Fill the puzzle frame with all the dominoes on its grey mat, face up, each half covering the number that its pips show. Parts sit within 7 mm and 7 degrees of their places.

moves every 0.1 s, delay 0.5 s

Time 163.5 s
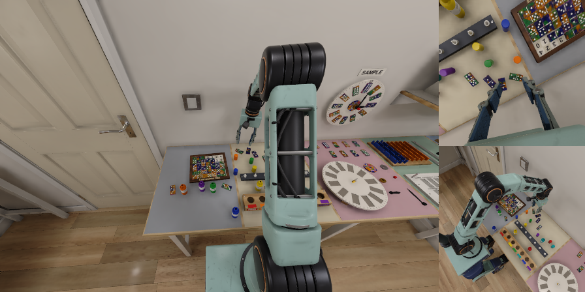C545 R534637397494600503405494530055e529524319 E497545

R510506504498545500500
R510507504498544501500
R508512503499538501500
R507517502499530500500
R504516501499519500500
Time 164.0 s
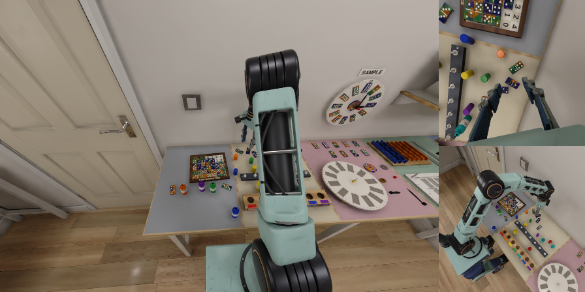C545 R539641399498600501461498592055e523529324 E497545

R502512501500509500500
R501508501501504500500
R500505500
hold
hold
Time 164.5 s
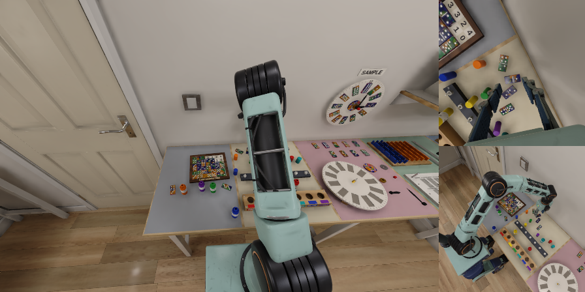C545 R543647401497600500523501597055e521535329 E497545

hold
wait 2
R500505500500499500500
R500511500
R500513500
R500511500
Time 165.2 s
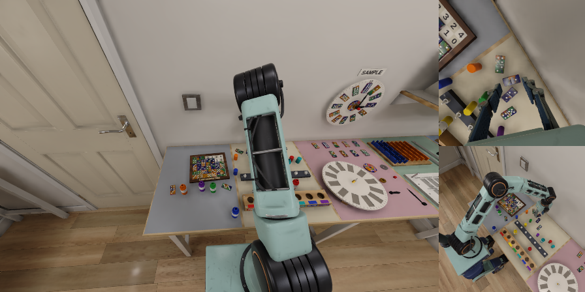C545 R544650401497600501526500596055e521535329 E497545

R500508500
R500505500
hold
hold
R500500500500500500490
hold
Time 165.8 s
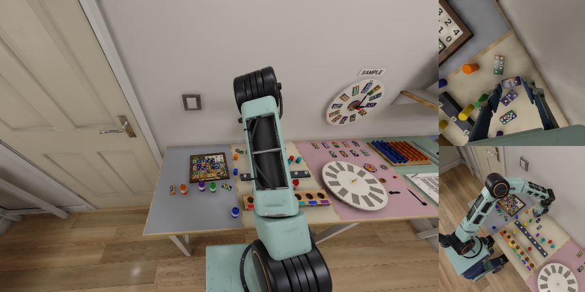C545 R544655401497600501526500597055e521538331 E497545

hold
hold
hold
R500500500500500500497
hold
hold
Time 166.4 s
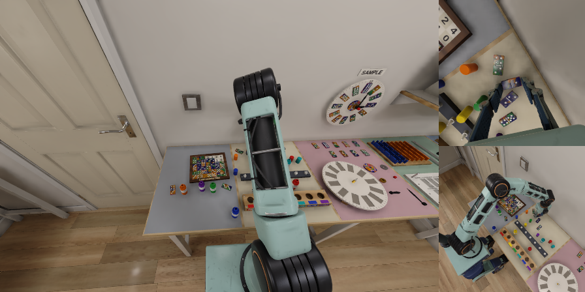C545 R544656401497600501526500597047e521538331 E497545

R499493500
R498485500500498500500
R495476498500493500500
R490471496500486500500
R481470492500476500500
R473473489499466500500
R469483488499461500500
R467492487500459500500
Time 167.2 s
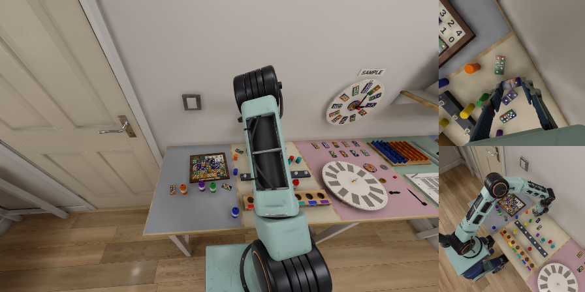C545 R542650400497600501521500598047e521535329 E497545

R467497487500458501500
R466499487499457501500
R466500487499458500500
R465501487500458500500
R466504486500458501500
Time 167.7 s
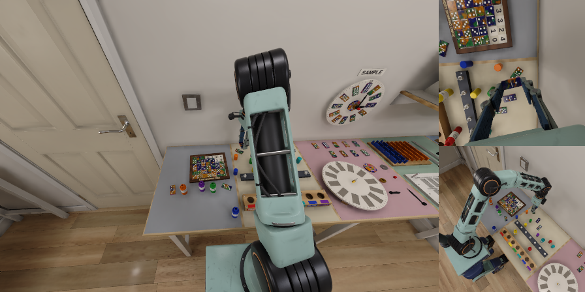C545 R528639394497600499460500591047e519526320 E497545

R467510487499459501500
R473517490499465500500
R477522491500471500500
R485520494500482501500
R493515497500492501500
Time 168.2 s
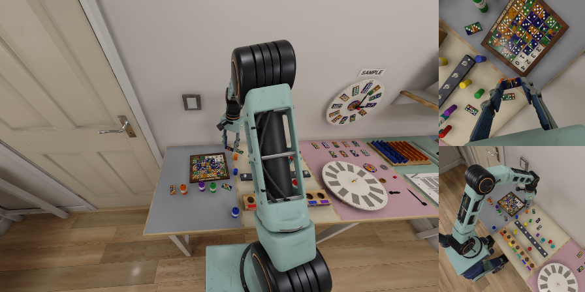C545 R509639387499600497406500533047e517522316 E497545

R498510499500497500500
R499505500
R500502500
hold
hold
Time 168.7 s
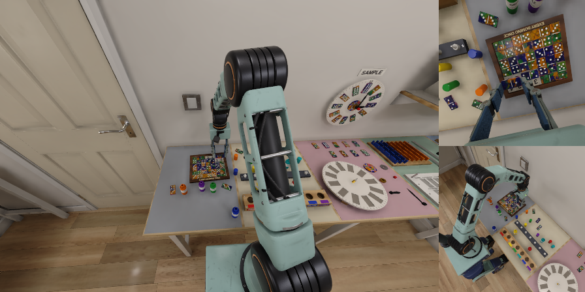C545 R499649383500600496401500488047e514525318 E497545

hold
hold
R500501500
R499503500
R499504500
R500504501
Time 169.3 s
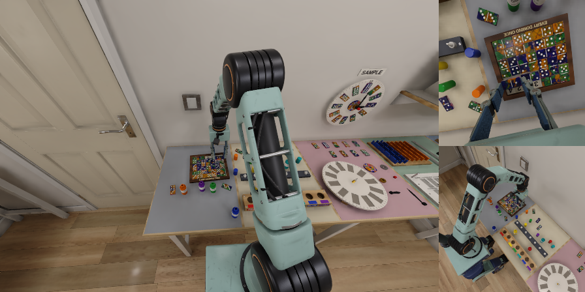C545 R499650383501600496401500487047e514526319 E497545

R500504501
R500503500
R499502499
R499500498
hold
R499500500500500500505
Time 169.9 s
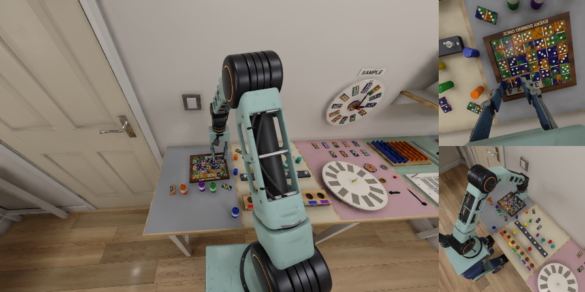C545 R499652383501600496401500488047e514526319 E497545

hold
R500500500
hold
hold
hold
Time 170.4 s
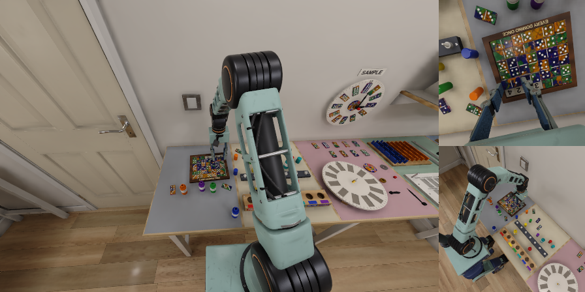C545 R498653382501600496401500488047e514527320 E497545

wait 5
R500493499500500500479
R501485497500499500500
R502477490501493500500
R505471479501486500500
R508469463501476500500
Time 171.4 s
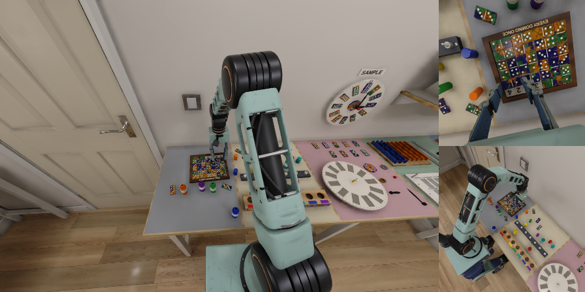C545 R498653382501600496401500488052e514527320 E497545

R511472449500466501500
R513482441500461501500
R514493439500460500500
R512506445500463500500
R510517456500470501500
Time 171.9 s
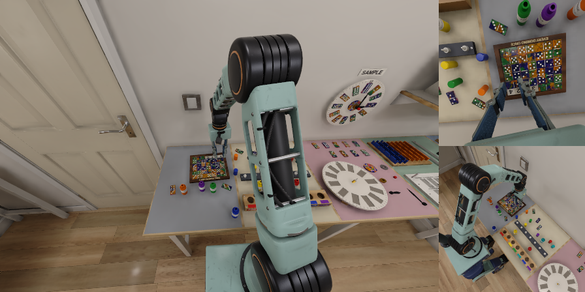C545 R501640373501600498406500466031e518516307 E497545

R507526472499481501500
R503528487499491500500
R500524496
R499518499
R500510500
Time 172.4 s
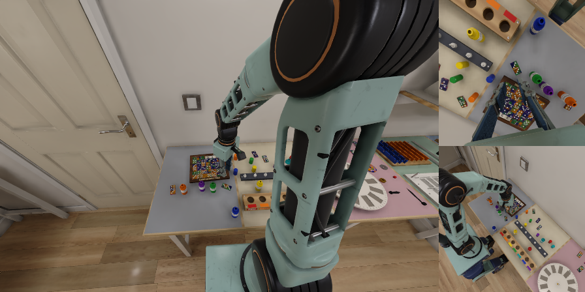C545 R507639343500600501448501415031e527505286 E497545

R500505500
hold
hold
hold
hold
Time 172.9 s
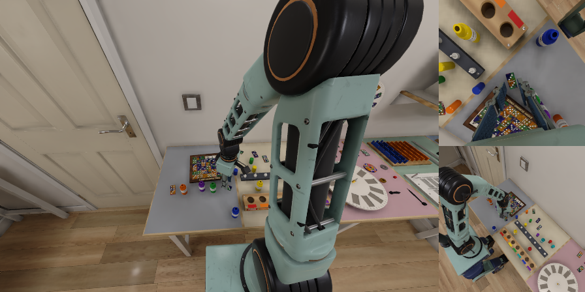C545 R508649340500600500455500411031e526507292 E497545

hold
R501505500
R501510500500499500500
R500512500
R500512500
R500508500
R500504500e496502503
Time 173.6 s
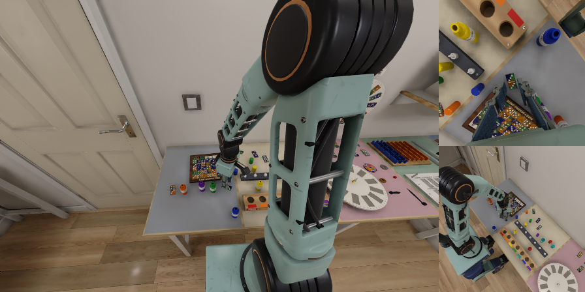C545 R508651340500600500455500411031e525508294 E497545

R500502500e496501501
hold
hold
R500499500500500500490
hold
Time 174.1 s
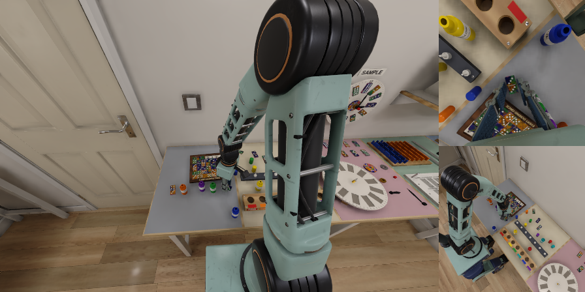C545 R508656340500600500456500410031e524510299 E497545

R500500500
hold
hold
hold
R500493500500500500497
R500485500
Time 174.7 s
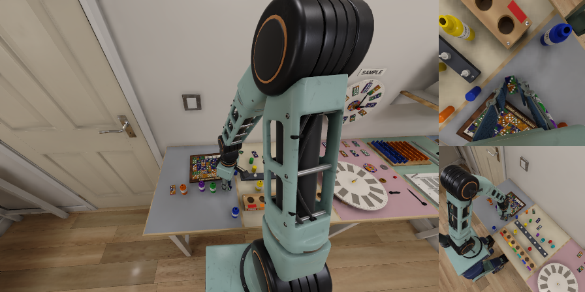C545 R508656340500600500456500410023e523510299 E497545

R499475503500499500500
R497469508500497500500
R492467518500494500500
R486468530499490500500
R480476542499485500500
R476485550500482500500
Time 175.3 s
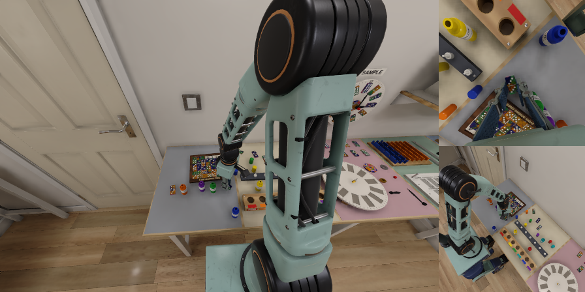C545 R508651340500600500456500410023e525507293 E497545

R475494553500482500500
R475501553500482500500
R476510550501482500500
R478519546501483501500
R483526535501487501500
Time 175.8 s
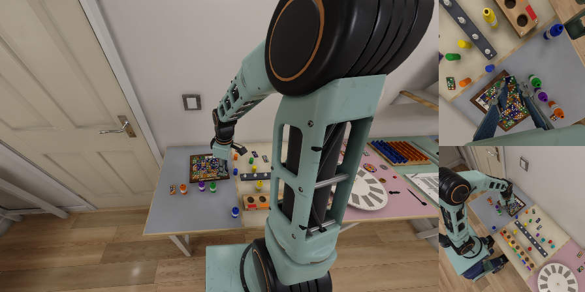C545 R501636355500600500474500403023e524509296 E497545

R489529524501492501500
R494524512502496501500
R498518504
R499510500501500500500
R500505499
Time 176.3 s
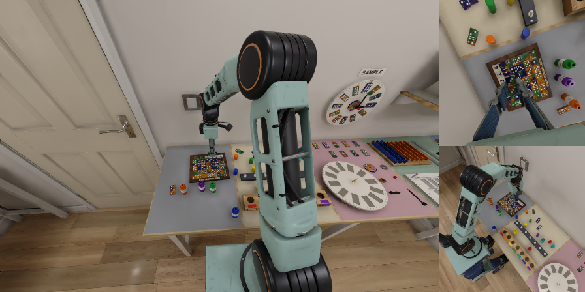C545 R488640382500600499507499400023e520524318 E497545

hold
hold
hold
R500500500
hold
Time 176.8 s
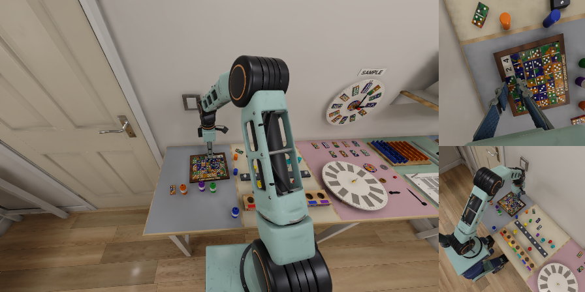C545 R485650387500600500512500401023e518529323 E497545

hold
R500502500
R499504500500499500500
R499505500
R500504500
R501504500
R500503500
R499502500
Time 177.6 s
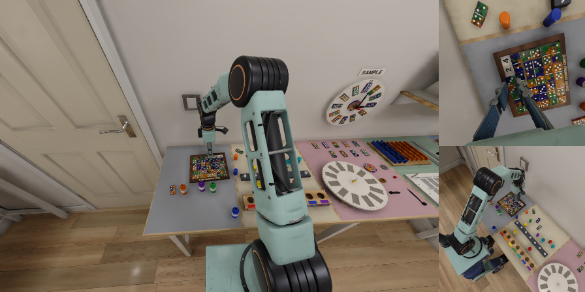C545 R486651386500600500512500401023e518529323 E497545

hold
R499500500
R499500500500500500505
hold
hold
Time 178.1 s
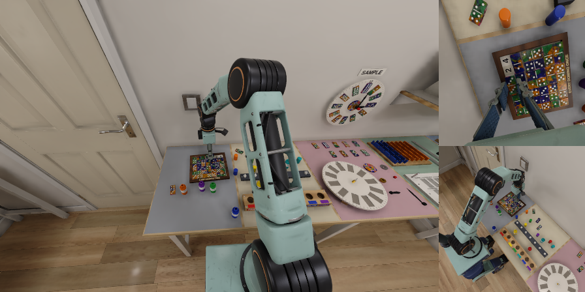C545 R485653386500600500513500401023e517530324 E497545

hold
hold
hold
R501493500
R503486500500501500503
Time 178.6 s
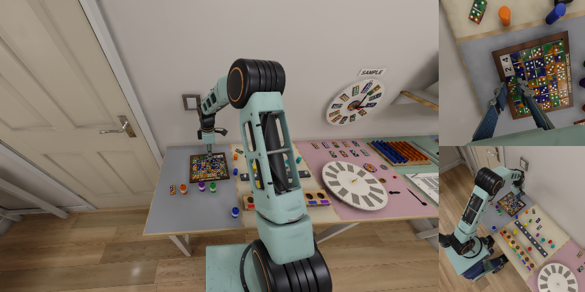C545 R485653386500600500513500401028e517530324 E497545

R509478502500505500500
R518474505500509500500
R533474510500516500500
R546480513500522500500
R554489515499526500500
R555497516500527500500
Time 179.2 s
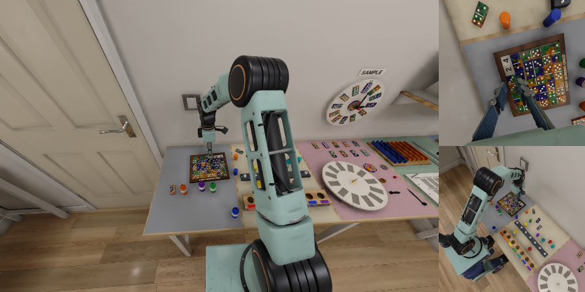C545 R487647387500600500510500400031e519528322 E497545

R555504517500527500500
R549510514500524500500
R537517511500518500500
R524522507500512499500
R512520504500506499500
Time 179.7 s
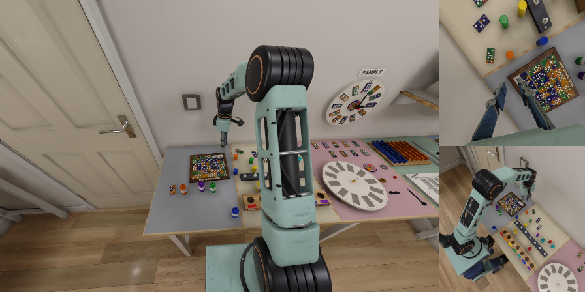C545 R511639394500600500469500405031e528524320 E497545

R504515501
R501509500
R500505500
R499502500
hold
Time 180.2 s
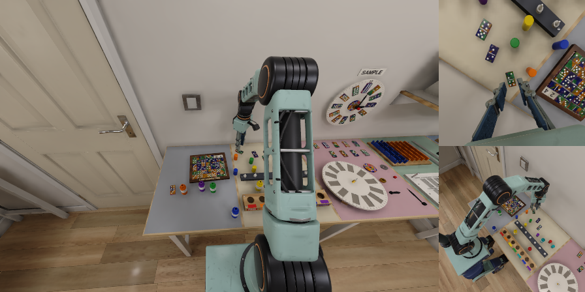C545 R529647399500600499442499419031e533530326 E497545

hold
R500500500
hold
hold
R499505500500501500500
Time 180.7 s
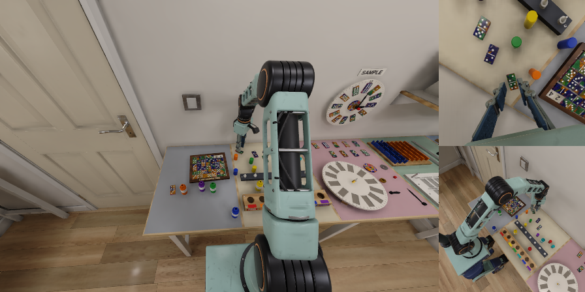C545 R529650400500600500442500419031e533532327 E497545

R499510500
R499513500
R500512500
R500508500
R500505500
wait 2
R500500500500500500490
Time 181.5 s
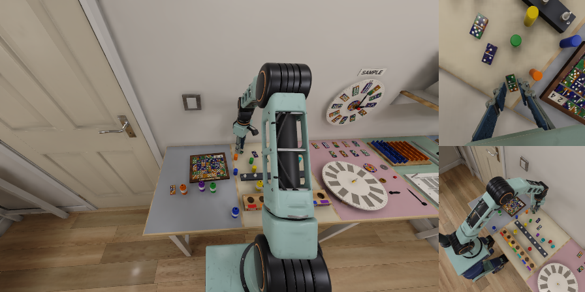C545 R529654400500600500441500419031e533533328 E497545

hold
hold
hold
R500499500500500500497
hold
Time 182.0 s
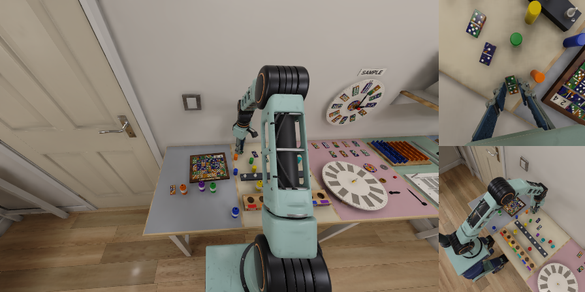C545 R529656400500600500441500419031e533534329 E497545

hold
hold
R500494500
R499486500500502500500e495493494
R496478499500507500500
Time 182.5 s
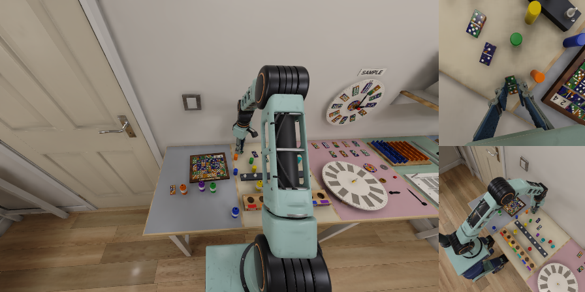C545 R529656400500600500441500419023e533534329 E497545

R493472498500514500500
R489472496500526500500
R484477494500536500500
R480487493500541500500
R480495493499543500500
R480499493499544499500
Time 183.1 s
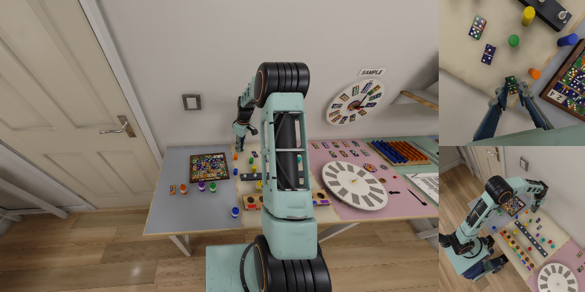C545 R528649399500600500435500424023e530530325 E497545

R479500493500545499500
R480500493500544500500
R480500493500545500500
R480501493500545500500
R480501493500544500500
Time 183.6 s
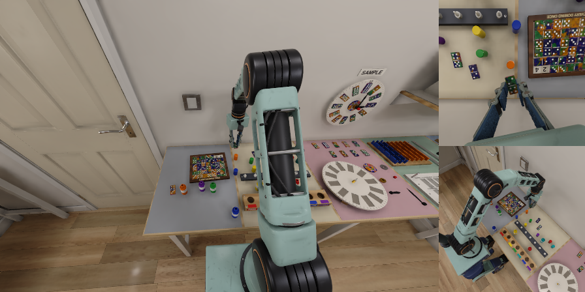C545 R518640396500600500401500485023e519526320 E497545

R480503493500544500500
R481507493500543499500
R483513494500537499500
R486518495500531500500
R492518497500519500500
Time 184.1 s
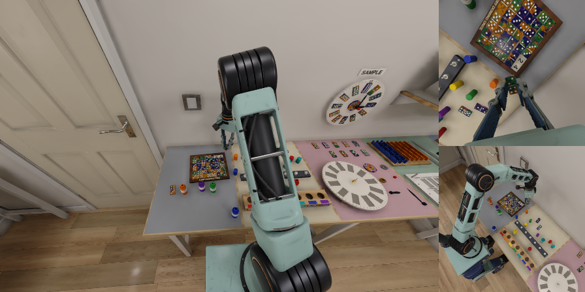C545 R507641392500600500424500565023e508526317 E497545

R496514499500509500500
R499509500
R500505500500501501500
hold
R500500500
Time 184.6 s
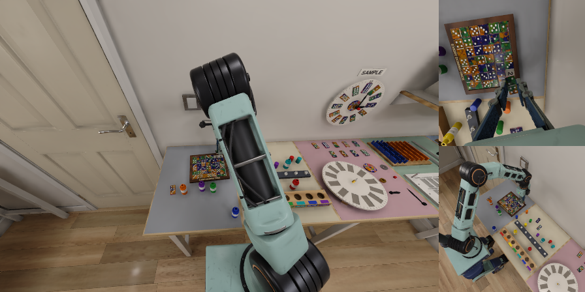C545 R498647389500600500482500598023e499529316 E497545

hold
hold
hold
R500501500
R499503500
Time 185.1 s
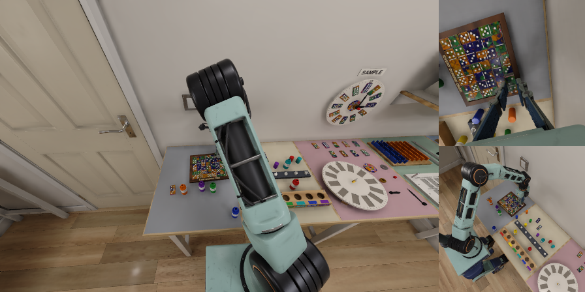C545 R498650389500600500488500599023e498531317 E497545

R499504500
R500504500
R500503500
R500503500
R499502499
R499500498
hold
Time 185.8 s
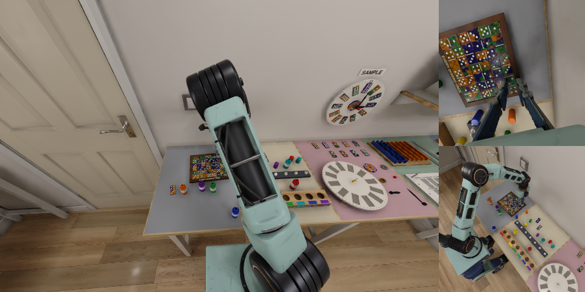C545 R497652389500600500487500599023e498531318 E497545

R499500500500500500505
hold
hold
hold
hold
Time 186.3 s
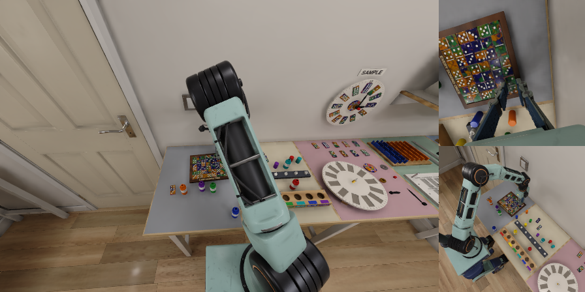C545 R497653388500600500487500599023e498532318 E497545

hold
R500496500
R500490499500500500540
R500483498500500499540
R499477496500500499540
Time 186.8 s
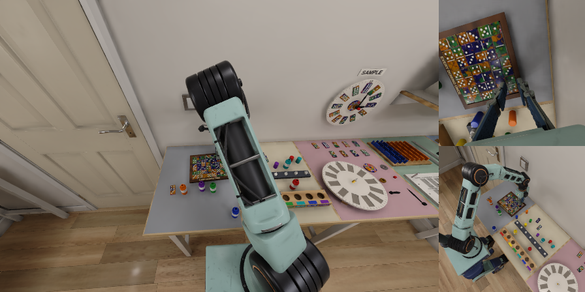C545 R497653388500600500487500599028e498532318 E497545

R496470490500500500540
R493466482500500500540e500479474
R489464476500500500540
R488463472500501500540
R488463470500500500540
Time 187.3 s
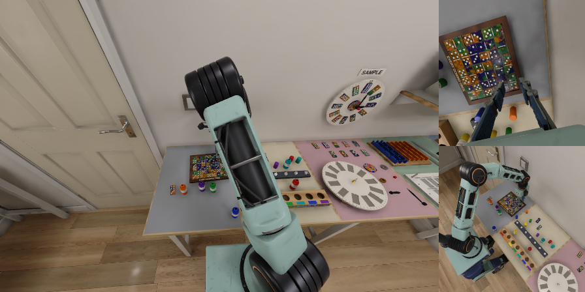C545 R497646387500600500487500599051e498528314 E497545

R487466469499500499530
R488469471499500499500
R490474475
R493481482
R494488488
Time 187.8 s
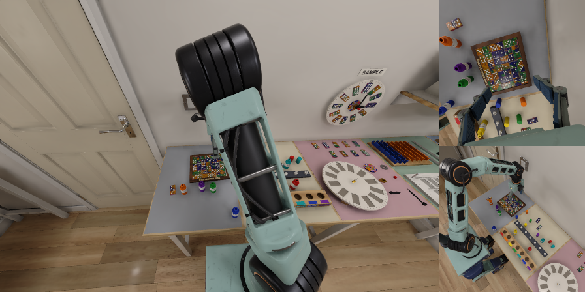C545 R492628376499600501488499599115e500518301 E497545

R497495494
hold
R500500500
hold
hold
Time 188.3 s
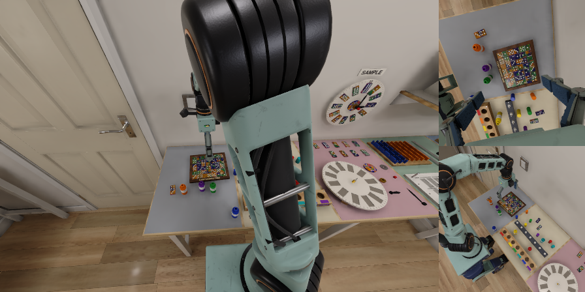C545 R486614362500600500488500599137e506508286 E497545

hold
hold
hold
hold
hold
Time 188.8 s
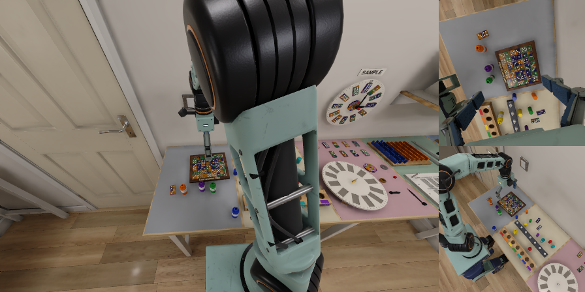C545 R486613361500600500488500599137e506508284 E497545

hold
hold
hold
hold
hold
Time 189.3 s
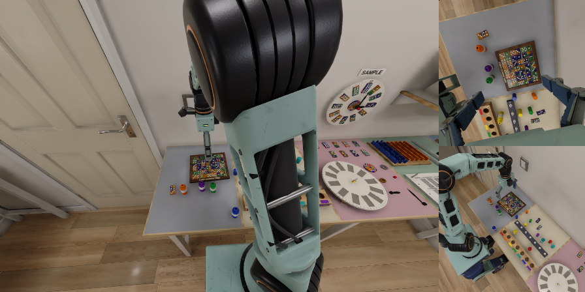C545 R486613361500600500488500599137e506508284 E497545

done
